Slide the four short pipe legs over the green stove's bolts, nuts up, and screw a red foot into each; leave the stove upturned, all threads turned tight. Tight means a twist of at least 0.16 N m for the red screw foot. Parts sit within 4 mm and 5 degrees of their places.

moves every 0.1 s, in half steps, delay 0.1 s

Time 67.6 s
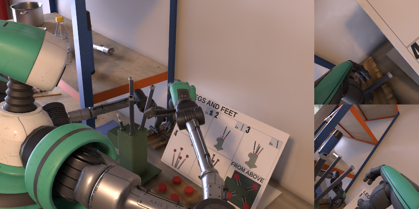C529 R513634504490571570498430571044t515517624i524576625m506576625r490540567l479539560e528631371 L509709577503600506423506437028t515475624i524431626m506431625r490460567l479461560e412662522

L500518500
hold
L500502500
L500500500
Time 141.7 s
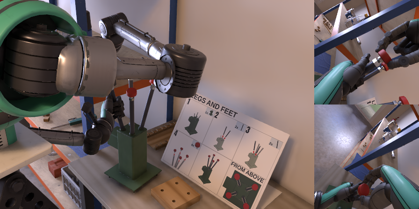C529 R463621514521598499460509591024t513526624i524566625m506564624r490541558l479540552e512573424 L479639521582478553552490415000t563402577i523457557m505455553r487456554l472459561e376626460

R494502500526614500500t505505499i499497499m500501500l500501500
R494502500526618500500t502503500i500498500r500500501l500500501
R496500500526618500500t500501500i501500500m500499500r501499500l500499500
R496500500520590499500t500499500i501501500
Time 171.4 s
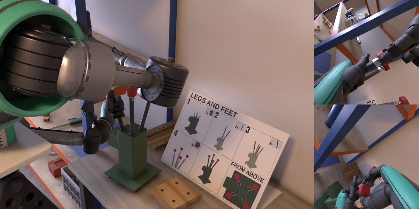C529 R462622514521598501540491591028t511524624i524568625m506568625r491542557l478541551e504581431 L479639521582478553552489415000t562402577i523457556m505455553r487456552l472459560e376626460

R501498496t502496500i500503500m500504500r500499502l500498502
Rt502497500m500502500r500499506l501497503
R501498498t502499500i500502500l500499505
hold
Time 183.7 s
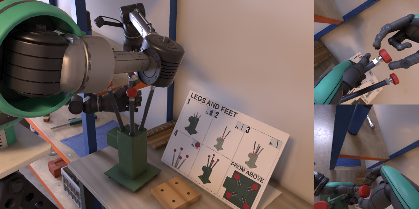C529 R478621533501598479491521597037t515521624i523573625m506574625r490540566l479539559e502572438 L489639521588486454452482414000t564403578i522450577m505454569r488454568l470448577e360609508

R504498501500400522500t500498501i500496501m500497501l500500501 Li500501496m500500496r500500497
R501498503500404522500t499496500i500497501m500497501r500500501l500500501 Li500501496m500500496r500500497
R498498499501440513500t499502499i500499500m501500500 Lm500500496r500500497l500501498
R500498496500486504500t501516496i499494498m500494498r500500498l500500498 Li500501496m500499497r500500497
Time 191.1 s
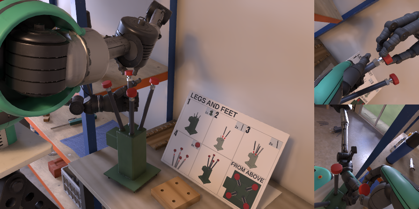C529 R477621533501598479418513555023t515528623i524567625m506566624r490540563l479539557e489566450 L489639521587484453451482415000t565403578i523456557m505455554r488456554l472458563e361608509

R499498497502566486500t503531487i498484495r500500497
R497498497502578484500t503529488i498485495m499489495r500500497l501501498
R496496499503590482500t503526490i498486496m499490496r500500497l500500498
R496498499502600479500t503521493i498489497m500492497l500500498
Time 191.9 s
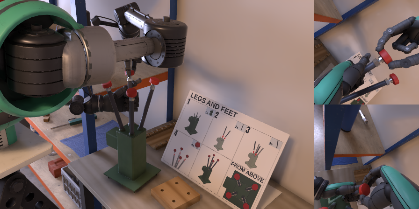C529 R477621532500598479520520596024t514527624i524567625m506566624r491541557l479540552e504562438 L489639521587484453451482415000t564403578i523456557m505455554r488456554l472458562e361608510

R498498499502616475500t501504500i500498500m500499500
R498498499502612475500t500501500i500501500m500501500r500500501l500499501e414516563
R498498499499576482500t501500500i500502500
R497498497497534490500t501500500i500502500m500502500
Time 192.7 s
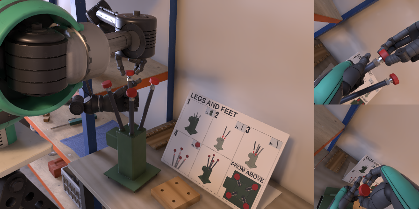C529 R477621532501598479587509548032t515524624i524571625m506571624r491541558l478539553e488562451 L489639521587485453451482415000t564403578i523456557m505455554r488456554l472458562e362608509

R498500499498438514500t500498500m500500501r500499504l501499503
R501500498498400521500i500501500l500500504
R501496496498384525500l500500503e574504439
R502496494500384526500m500501500r500500502l500500503
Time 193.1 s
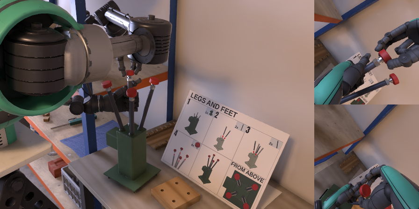C529 R477621532501598478545519587034t514522624i524572625m506571625r491540562l479539557e499563442 L489639521587485453451482415000t564403578i523456557m505455554r488456554l472458562e362608509

R501496498500388526500
R498496499501390524500r500500502l500500502
R500498500501392524500r499500502
R500498500501394524500t501502500i500497500m500497500r499501502
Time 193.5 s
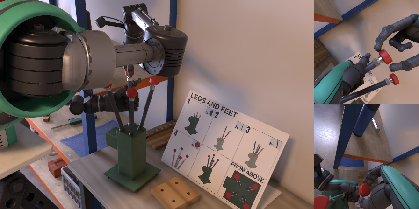C529 R477621532502598478469521593035t514522624i524572625m506572625r490540565l479539559e503567438 L489639521587484453451482415000t564403578i523456557m505455554r488456554l472458562e361608509

R498498499500410522500t501505500i500495500m500495500
R496498499500428517500i500495500
R499498497499438513500t500504500m500497500
R499498497500446511500t500509498i500496499m500496499r500500499l500500499
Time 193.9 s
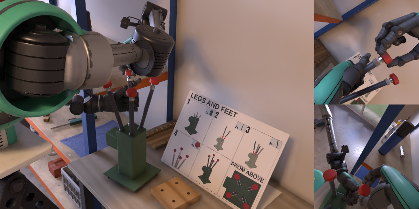C529 R477621533500598479423514563027t516525624i524567626m506567625r490540566l479539560e492568447 L489639521587484453451482415000t564403578i523456557m505455554r488456554l472458562e361608509

Rt501521493i499490497m500491496r500500497l501500497e457476532
R498498499501502498500t502530489i498485495m500487494
R500498500502536490500t502526490i498488496m500489495r500500497l501501497
R501498498501558487500t501526491i498487496m500488495r500500497
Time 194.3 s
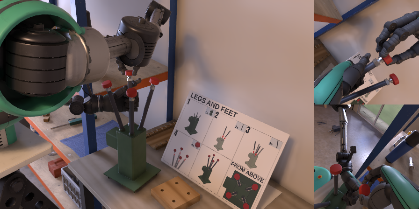C529 R477621533501598479421514560023t516528624i524566625m506566624r490540563l479539556e491566448 L489639521587484453451482415000t564403578i523456557m505455554r488456554l472458562e362608509

R499498497502572486500t501523493i498488497m500489497l501500498
R498498499502584484500t501521494i498489497m500490497r500500497l500500498
R498498499502596479500t501516495i499492498m500493497l500500498
R499498497503604477500t501511497i499495499m500495498r500501497l500500498
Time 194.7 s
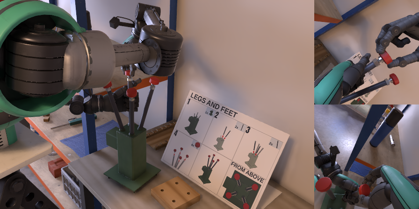C529 R477621533501598478467521592023t515527624i524565625m507566625r490540559l479540554e503566439 L489639521587485453451482415000t564403578i523456557m505455554r488456554l472458562e362608510

R496498499503608477500t500508498i499497499m500497499l500501498
R496498499503612477500t500506499
R498498499501614477500t501508498i499496499r500501499
R498498499501616477500t501505499i500498500m500498499
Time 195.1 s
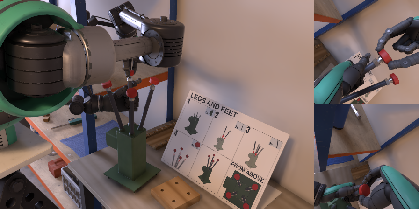C529 R477621532501598479533519592025t514526624i524566625m507567625r490541557l478541552e503562440 L489639521587485453451482415000t564403578i523456557m505455554r488456554l472458562e362608510

R498498499502616475500t501501500i500501500m500500499r500500501l500499501
R499498497501590481500t501500500m500501500r500499501e427498553
R497498497500546489500t501499500i500502500m500502500
Rt501498499i500503500m500502500
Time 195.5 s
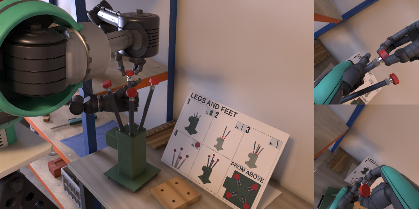C529 R477621533500598480587510549028t515524624i524567625m507568625r490541558l478540553e489561451 L489639521587484453451482415000t564403578i523456557m505455554r488456554l472458562e362608509

R500500496498502499500t501498500i500504500m500503500
Rt500498500
Ri500502500r500500503l501499502
Rm500501500r500500504l501498503
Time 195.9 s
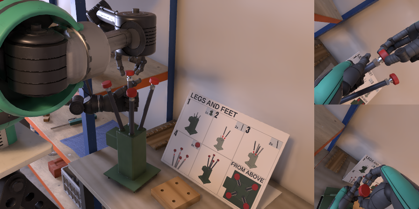C529 R477621533501598479587510548033t515522624i524571625m507571625r490540559l478539553e488561451 L489639521587485453451482415000t564403578i523456557m505455554r488456554l472458562e362608509

Rr500499504l501500505
R498498499r500499503
Rr500500502l500501503
Rr500500502
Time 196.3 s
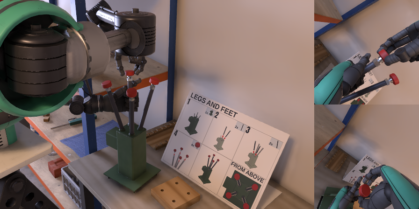C529 R477621533501598479587510548034t515522624i524572625m507572625r490540564l479539559e488561451 L489639521587485453451482415000t564403578i523456557m505455554r488456554l472458562e362608509

Rr500500502
R499500497l500500501
hold
R499498497499490502500r500501501
R499498497500450511500
R499498497499410519500e571496451
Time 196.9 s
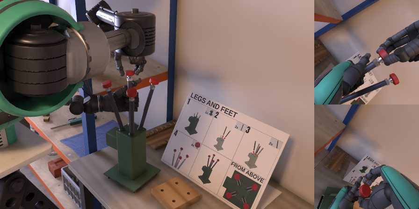C529 R477621533501598479584511553034t515522624i524572625m507572625r490540566l478539560e491561449 L489639521587485453451482415000t564403578i523456557m505455554r488456554l472458562e362608509

R501498496499386523500
R501496496500382526500
R501498498500386526500
R500498500501390524500t500501500i500498500m500498500
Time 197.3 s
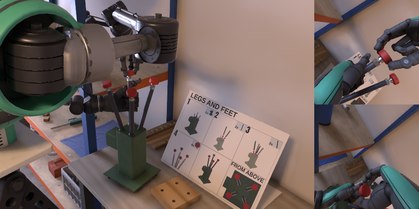C529 R477621532501598478532521592034t515522624i524572625m507572625r490540566l479539560e501562441 L489639521587485453451482415000t564403578i523456557m505455554r488456554l472458562e362608509

R500498500501392524500t500504500i500496500m500496500
R501498498501396524500i500496500m500496500
R498498499501424518500t500504500i500497500m500497500
R496498499501470507500t500504499
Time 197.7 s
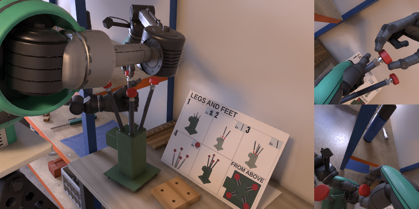C529 R477621533501598479451519585028t515524624i524568625m507568625r490541566l479539560e500568441 L489639521587485453451482415000t564403578i523456557m505455554r488456554l472458562e362608509

R499498497500524494500t501521494i498491498m499492497r500500497l500500498e515490489
R499498497502568486500t503536486i498484495m499485493l501500497
R499500497501596481500t504535485i498485494m499484493r500500497e525480482
R498498499503608477500t504533487i498484495m499484494r500500497l501501497e505486498
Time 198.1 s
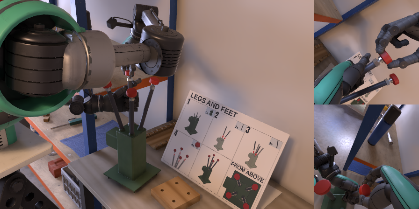C529 R477621532501598479472521594023t515528624i524565625m506566624r491540563l479539557e504565438 L489639521587485453451482415000t564403578i523456557m505455554r488456554l472458562e361608510

R497498501501614477500t503529490i498486496m499485495
R497498501502616475500t502524492i498488497m500488496r499500497l500500498
R498498499502616475500t501514496i499494498m500493498r500500499
R500500500502616475500t501502500i500500499m500500499r500500501l500500501
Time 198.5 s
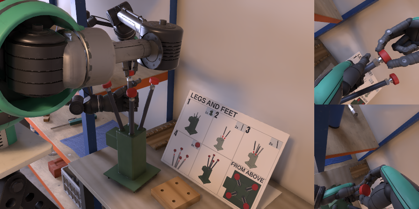C529 R477621533500598479549518585023t515527624i524564625m506566625r490540560l479540555e498563444 L489639521587485453451482415000t564403578i523456557m505455554r488456554l472458562e361608510

R499498497500596478500t501500500i500501500m500501500
R497498497499554487500t501500500i500502500m500502500
Rt501499499i500503500m500502500
Rt501498499i500503500m500502499
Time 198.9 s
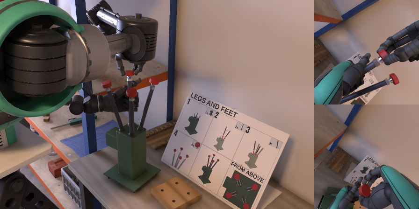C529 R477621533501598479587510548027t515525624i524567625m506569625r490540562l479540556e488563451 L489639521587484453451482415000t564403578i523456557m505455554r488456554l472458562e361608509

Rt501497499i500503500m500503499
R499498497500496500500t500497500m500502500r500500501l500500501
R499498497499460508500t500498501i500502500r500500502l500500502e537492478
R501500498499416519500m500500501
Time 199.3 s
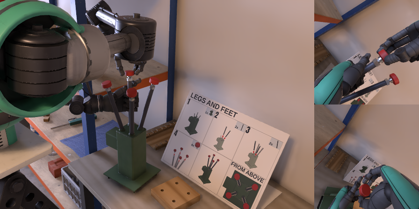C529 R477621533501598479586510551033t515522623i524570625m506572624r490540562l479540556e490563450 L489639521587485453451482415000t564403578i523456557m505455554r488456554l472458562e361608509

R503498497499388523500r500500502l500500502
R501498496500382526500i499501500r500500502
R500496496500384526500e546512456
R499498497500388526500r500500501l500499501
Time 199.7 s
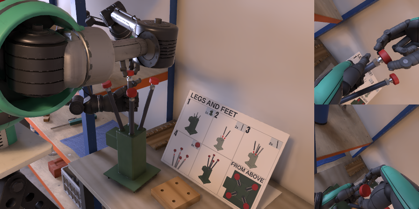C529 R477621532501598478526521594035t515521624i524572625m506571625r490540565l478540559e502565439 L489639521587485453451482415000t564403578i523456557m505455554r488456554l472458562e361608509

R500498500501392524500
R500500500501392524500
R500498500500402522500t500505500i500497500m500495500
R498498499501420518500
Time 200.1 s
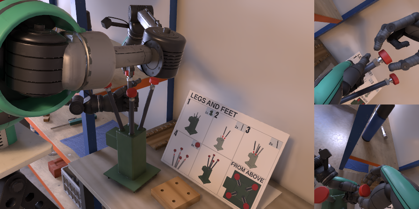C529 R477621533501598479452519586035t515522624i523572625m506571625r490540565l478539560e499569441 L489639521587485453451482415000t564403578i523456557m505455554r488456554l472458562e361608509

R499498497500434515500t500505500i500497500
R501500498499440513500t499499500i500497500
R498498499501456509500t500511497i500497499m500495498l501500499
R496498499501484503500t502525491i499490497m500488495r500500497l501500497
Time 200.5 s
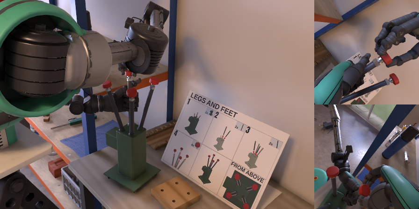C529 R477621533500598479418512555028t516524625i523568625m506567625r490540565l478539560e487566451 L489639521587485453451482415000t564403578i523456557m505455554r488456554l472458562e361608509

R501498498500518496500t504538484i498485495m499483492e531500478
R501498498500548489500t503535486m499485493r500500497l501500497
R501498498502564486500m500484494r500500497l501500498
R499498497502576484500t502530489i499487497m500486495l500500498
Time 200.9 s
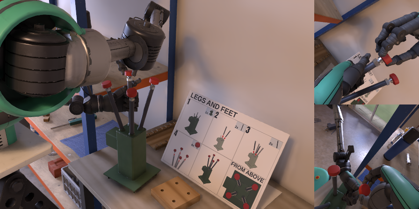C529 R477621532501598479428515568023t516528624i523566624m505565624r491540562l479539556e496568444 L489639521587485453451482415000t564402578i523456557m505455554r488456554l472458562e361608509

R498498499501588481500t501525492i499490498m500488496r499500497l500500498
R496498499502600479500t500518495i499494499m500491497l500500498
R496498499502606479500t500513497i499497499m500494498r500501497l500501498
R498500499502610479500t500508498i499499500m500497499l500501498
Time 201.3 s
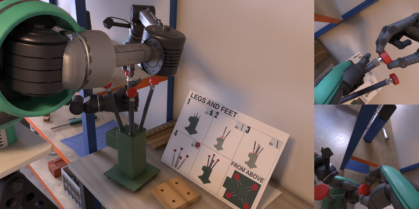C529 R477621532501598479474521594023t516527624i524566625m506565625r490540559l479539554e503566438 L489639521587485453451482415000t564402578i523456557m505455554r488456554l472458562e361608509

R498500499501612477500t500506499i499500500m500497499
R498500499502616475500t500504499m500498499
R498500499500618474500t501502500i501500500m500499500
R499498497501610477500t501500500i501500500m499500500r500500501l500500501e415494565
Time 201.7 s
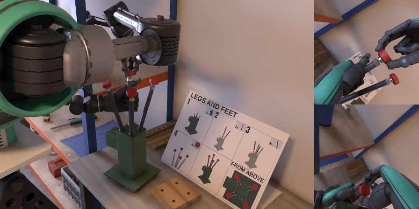C529 R477621533500598480559516579026t514525624i523567625m506566625r491541557l479540552e496562446 L489639521587485453451482415000t564402578i523456557m505455554r488456554l472458562e361608509

R499498497500572485500t501500500i500501500m500501500
R499498497499530491500t501499500i500502500m500502500
Rt501498500i500503500m500502500
R500498496498502499500t501497500i500503500m500503500
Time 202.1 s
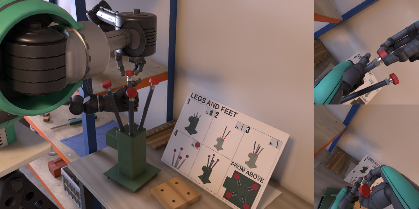C529 R477621533501598480587509549028t514524625i524568625m506568625r491541558l478540553e488561451 L489639521587484453451482415000t564403578i523456557m505455554r488456554l472458562e362608509

Rt500497500m500503500r500499501l500499501
Rr499500503l500500503
R499500497500474504500t500500499i500501500r500500504l500500503
R499500497498432514500t500501500r500500503l500500503
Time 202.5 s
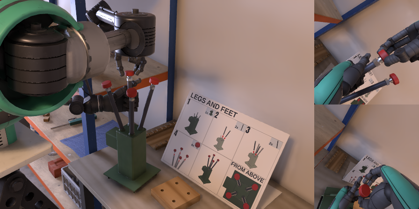C529 R477621533501598479587510548035t515521625i524571625m506571625r490540559l478540554e488561451 L489639521587485453451482415000t564402578i523456557m505455554r488456554l472458562e362608509

R501498496497398523500r500500502l500500503e580498442
R501496496498384525500r500500502
R501498496500382526500r500500502
R499498497500386526500r500500502l501500501
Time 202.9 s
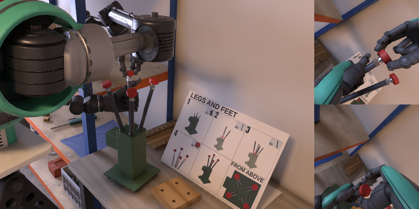C529 R477621532501598478534520592034t515522625i524571625m506572625r490540564l478540558e502563440 L489639521587485453451482415000t564402578i523456557m505455554r488456554l472458562e361609509

R500498500501390524500t500505500i500497501m501495500r500500502l501499501
R500498500501392524500i500496501
R500498500502404522500t500504500i500495500m500496500
R498498499501444513500t500505499i500498499m500499499
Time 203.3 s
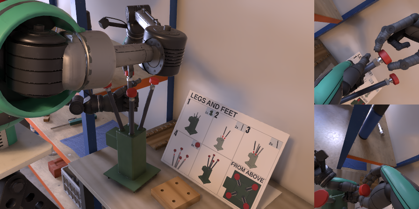C529 R477621532502598478467521592028t515525625i524569626m507568626r490540566l479539559e503567439 L489639521587485453451482415000t564402578i523456557m505455554r488456554l472458562e361608509

R496498499501494503500t501512497i499496498m500496498r500500498l500500498e499494504
R497498497499548491500t501518495i499494498m500494497r500500497
R499498497500584483500t501520494i499493498m499493497l501500497
R498498499503604477500t502521493i499492498m499492497r500500497e514492486
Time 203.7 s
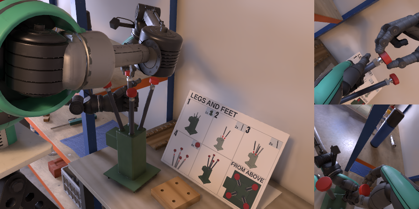C529 R477621532501598478464521591024t515527624i523566625m506567625r490540563l479539557e503566438 L489639521587485453451482415000t564402578i523456557m505455554r488456554l472458562e361608509

R498498499503612475500t502522493i499490498m500490497r500500497l501501498
R497498501503616475500r500500497l500500498
R498498499502616475500t502517495i499492498m500492497
R498498499502614475500t501507498i499498499m499497499r500500501l500499500e432488561
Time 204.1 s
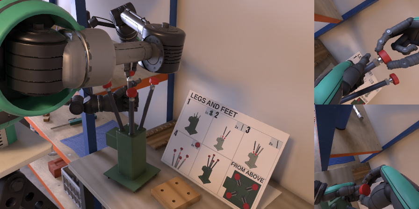C529 R477621532500598479530520593023t515528624i524566625m507567625r491540560l479540555e502565440 L489639521587485453451482415000t564402578i523456557m505455554r488456554l472458562e362608509

R498498499499610476500t501500500i500501500m499500500l500500501
R499498497500576483500t501499500i500502500m500501500
R499498497499534491500t501499500i500502500m500502500
Rt501498500i500503500m500502500
